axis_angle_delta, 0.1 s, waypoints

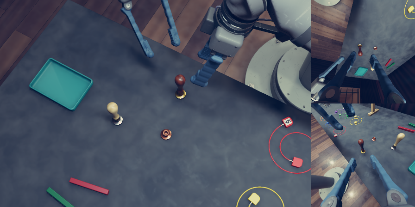R 622 -70 87, 7 77 -64, 100 -9 0, 48. L 595 59 163, 27 -10 -96, 71 69 13, 48. Camera 840 388 945, -14 -36 -92, -86 50 -6

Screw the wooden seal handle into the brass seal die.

done
